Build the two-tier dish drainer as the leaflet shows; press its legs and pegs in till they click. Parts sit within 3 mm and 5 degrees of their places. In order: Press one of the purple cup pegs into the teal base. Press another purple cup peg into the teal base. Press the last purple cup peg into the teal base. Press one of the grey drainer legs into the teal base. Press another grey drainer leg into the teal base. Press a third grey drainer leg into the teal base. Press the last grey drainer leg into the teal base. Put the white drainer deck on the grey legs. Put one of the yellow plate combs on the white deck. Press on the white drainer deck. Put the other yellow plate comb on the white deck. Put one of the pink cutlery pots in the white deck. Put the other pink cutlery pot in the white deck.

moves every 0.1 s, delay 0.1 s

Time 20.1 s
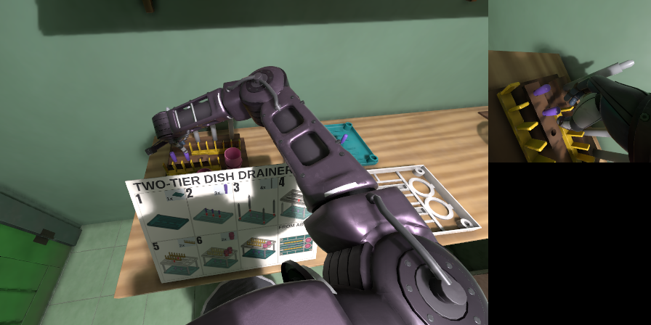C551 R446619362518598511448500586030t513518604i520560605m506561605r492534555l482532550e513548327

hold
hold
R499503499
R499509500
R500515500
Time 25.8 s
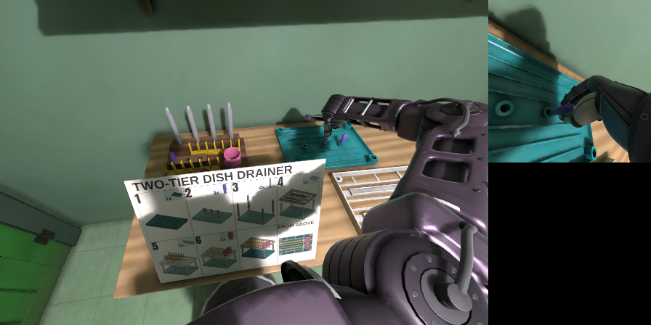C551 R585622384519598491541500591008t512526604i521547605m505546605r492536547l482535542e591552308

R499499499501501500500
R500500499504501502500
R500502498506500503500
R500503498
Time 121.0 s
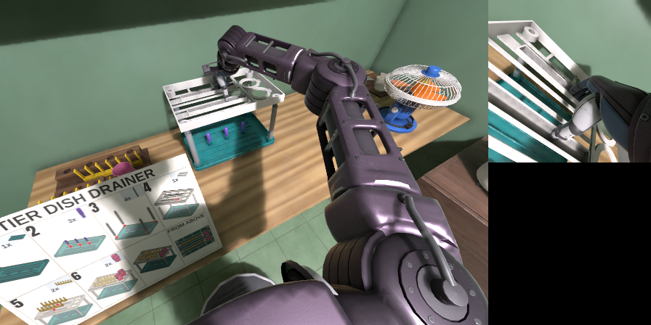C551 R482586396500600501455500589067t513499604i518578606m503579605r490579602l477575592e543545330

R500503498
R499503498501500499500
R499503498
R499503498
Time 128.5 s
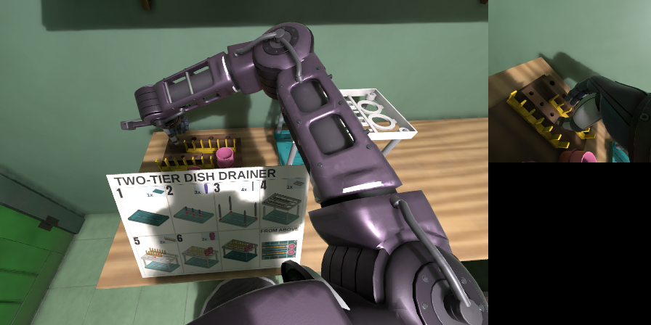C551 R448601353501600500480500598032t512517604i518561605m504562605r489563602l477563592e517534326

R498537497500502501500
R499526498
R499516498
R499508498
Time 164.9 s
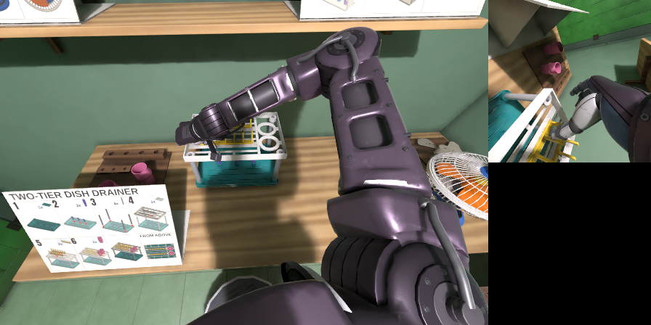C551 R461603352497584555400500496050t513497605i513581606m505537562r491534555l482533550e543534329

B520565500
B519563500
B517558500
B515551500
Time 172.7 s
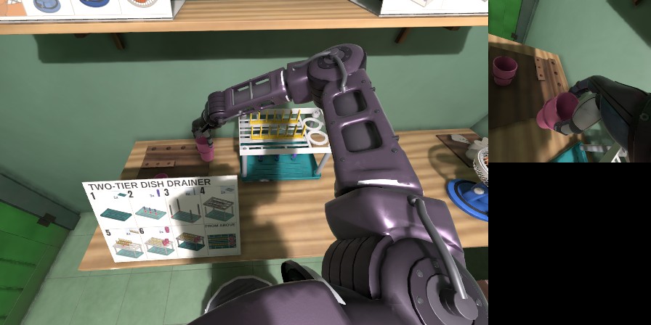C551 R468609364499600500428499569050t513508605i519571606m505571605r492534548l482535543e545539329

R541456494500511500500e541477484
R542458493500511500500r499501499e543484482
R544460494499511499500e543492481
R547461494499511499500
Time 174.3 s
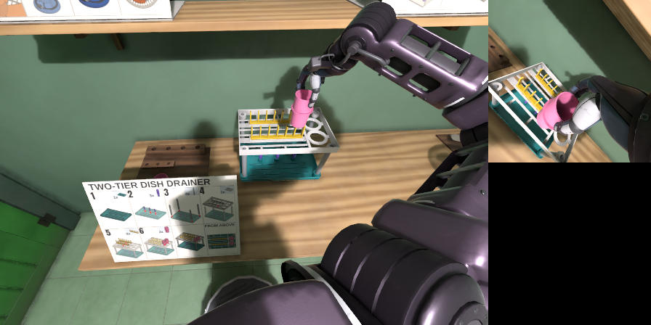C551 R547570365499600500478500598050t513508605i519571606m505571605r491535547l482535543e599545297

R547521528500511499500
R540525533500511499500
R532529539500510499500
R522531543501509499500
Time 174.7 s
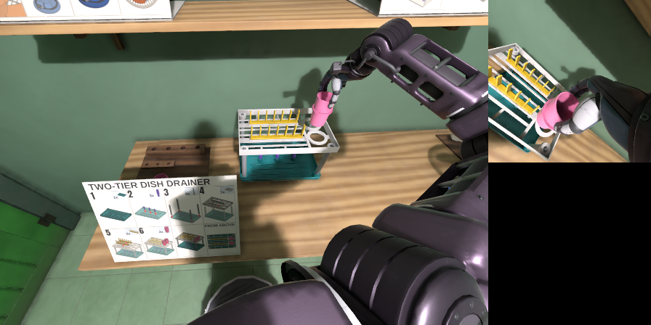C551 R566578375499600499493500600050t513508605i519571606m505571605r491535547l482535543e601549295

R514532544501507499500
R506530541501505500500
R501526535501503500500
R498520525
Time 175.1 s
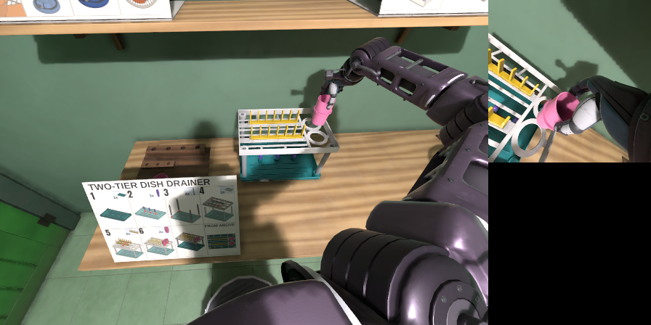C551 R573590391500600499502501600050t513508605i519571606m505571605r491535547l482535543e594545304

R497514516
R497508508
hold
hold
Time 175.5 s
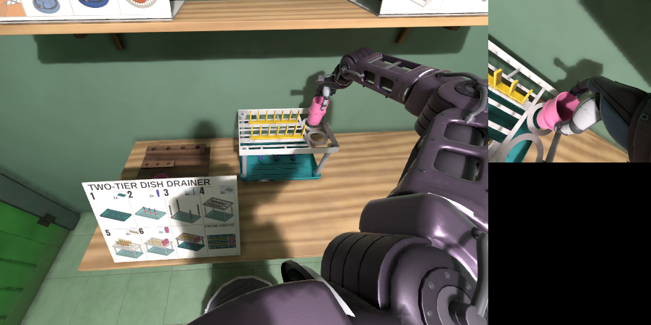C551 R573597399500600499503501600050t513508605i519571606m505571605r491535547l482535543e587545311

R499499499
hold
hold
R498500499
R498501498500501501500
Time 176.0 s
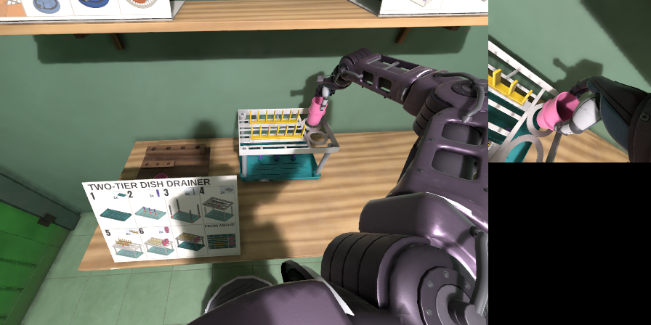C551 R573597400500600500503500600050t513508605i519571606m505571605r491535547l482535543e587545311

R498505498
R499508498
R499513499
R500516499
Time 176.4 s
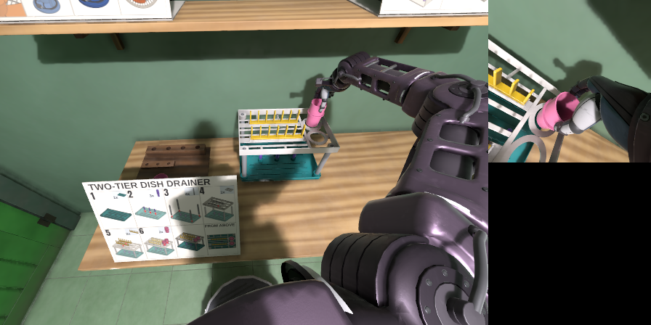C551 R572599399499600500504500600050t513508605i519571606m505571605r491535547l482535543e587545311

R499519499
R499520498
R499519498
R500517498
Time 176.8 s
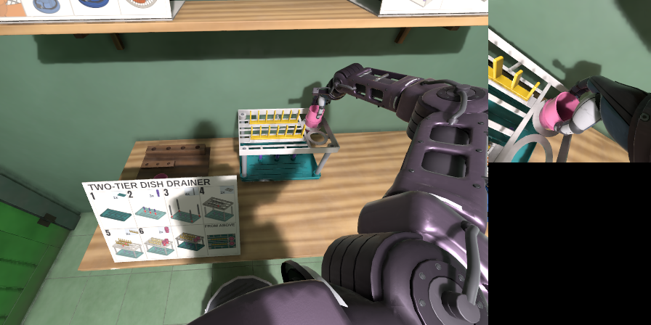C551 R572607399499600500504500600050t513508605i519571606m505571605r491535547l482535543e586547312

R499514498
R499509498
R499504499
hold
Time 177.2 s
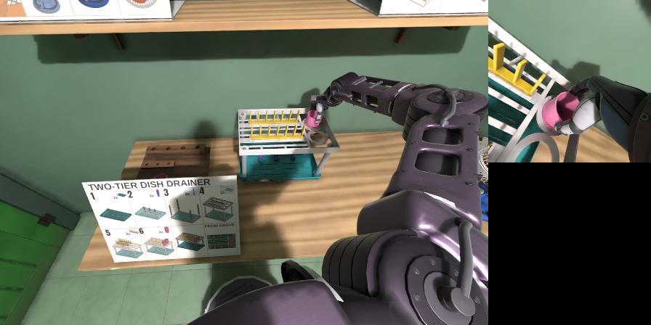C551 R572613399499600500504500600050t513508605i519571606m505571605r491535547l482535543e585549313

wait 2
Rt500507500i500497500m500496500
Rt500499500i500499500m500499500
Rt500498500i500502500m500502500
Rt500496500i500505500m500504500
R499500498t500497500m500505500
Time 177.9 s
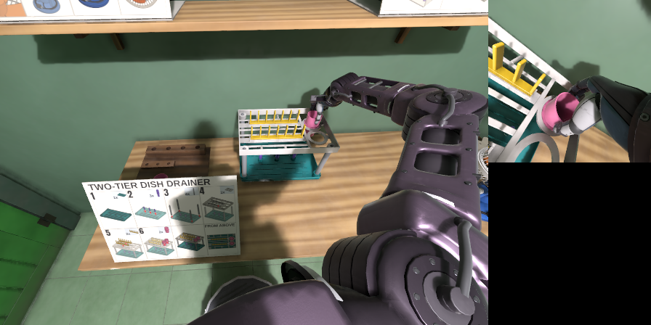C551 R572612400499600500504500600054t513505605i520573606m505572606r491535547l482535543e585549313

Rt500497500i500502500m500504500
Rr500498502l500500502
Rr500499505l500498504
R499496499t500495500i500504500m500504500r500499504l501497504
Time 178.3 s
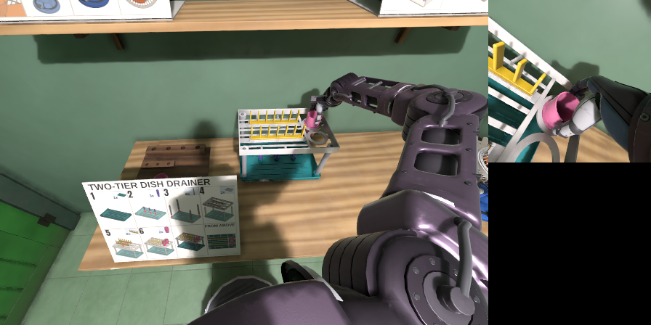C551 R572613399499600500504500600061t512502605i520576606m505576606r491534549l482535545e585550313

R499490499l501499504
R497482497500499500500i500504500r500501503l500500502
R493474493500498500500r500501503l500500502
R485469485500494500500t500499500i500502500m500502500
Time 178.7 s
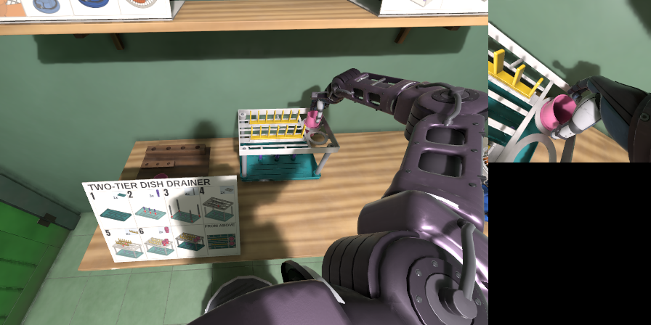C551 R572607399499600500503500600070t512498605i520581606m505580606r491534553l482533549e587548311

R475468475500489500500r500500502
R467472467500484500500l500500501
R461476462500481500500
R458482460500480500500
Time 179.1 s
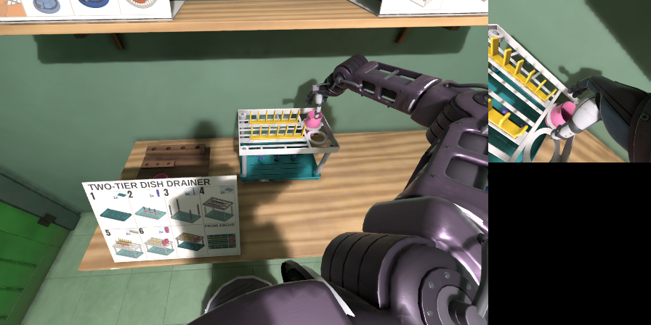C551 R560596388499600500485500599072t512497605i520582606m505582606r491534555l482533550e594547304

R458487459500479500500
R457492458499479500500l501500500
R456494458499479500500
R456498458499479500500
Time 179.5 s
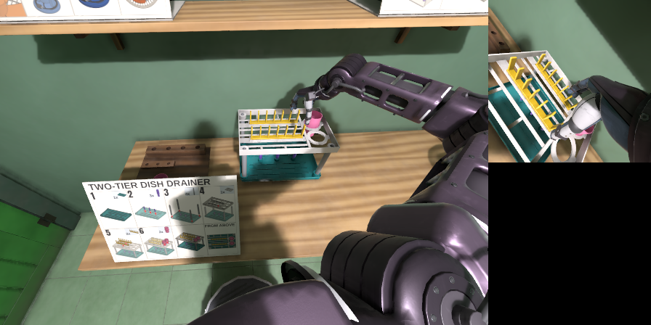C551 R546592374500600501462499592072t512497605i520582606m505582606r491534555l482533550e597548300

R456502458499479500500
R457508458499479500500
R459514461499480500500
R466519467499483500500e497499503
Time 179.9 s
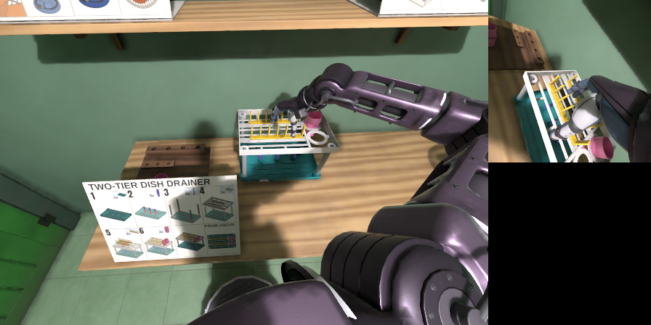C551 R530594359500600501438500579072t512497605i520582606m505582606r491534555l482533550e598549299

R473522473499488501500e495498505
R482521482499493501500
R490518490
R496512496
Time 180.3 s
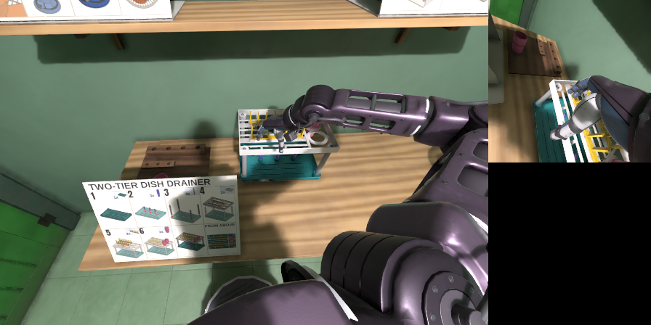C551 R521602349500600500427500568072t512497605i520582606m505582606r491534555l482533550e596548302

hold
R499501499
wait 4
R499500500
hold
hold
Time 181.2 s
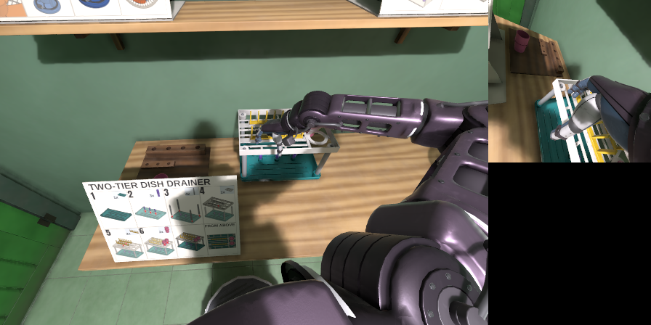C551 R521604349500600499427500568072t512497605i520582606m505582606r491534555l482533550e596549302

hold
B501500503
B502500512
B505499526
B508499540
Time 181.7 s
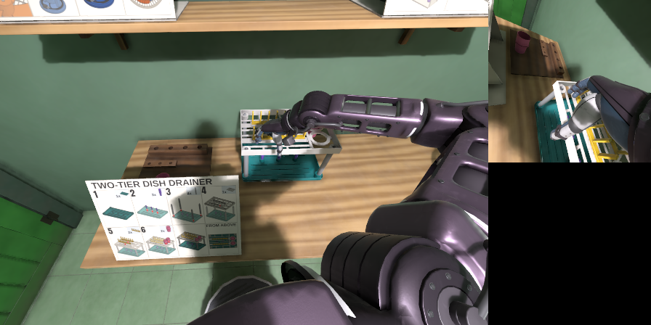C551 R521604350500600500427500568072t512497605i520582606m505582606r491534555l482533550e596549303

B511499552
B513500561
B514499570
B515499577
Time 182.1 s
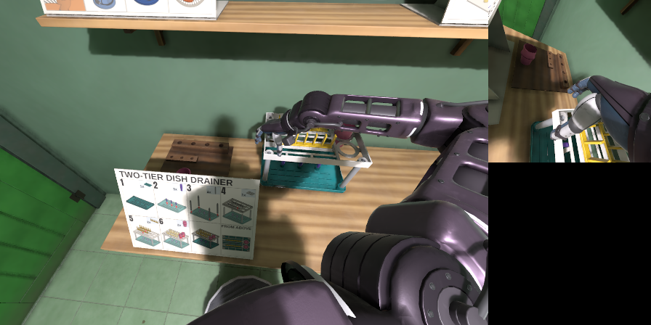C551 R521604349500600499427500568072t512497605i520582606m505582606r491534555l482533550e598549299

B516499578
B516500579
B516500577
B514499571
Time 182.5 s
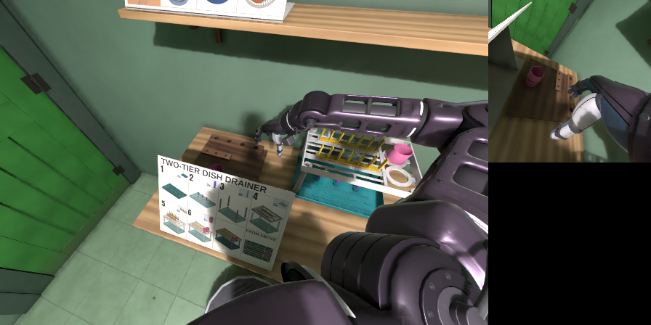C551 R521604349500600499427500568072t512497605i520582606m505582606r491534555l482533550e598549299

B513499563
B511499554
B508500542
B505500528
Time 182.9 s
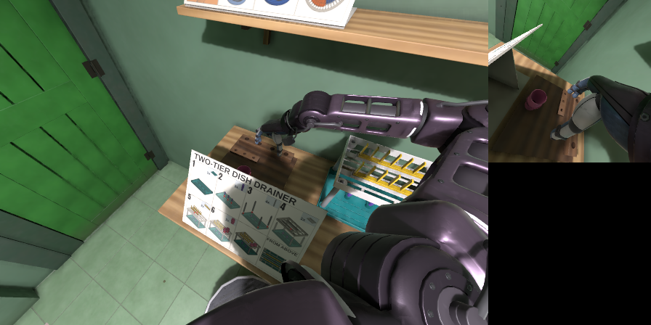C551 R521604349500600499427500568072t512497605i520582606m505582606r491534555l482533550e597549300

B503500514
hold
hold
hold
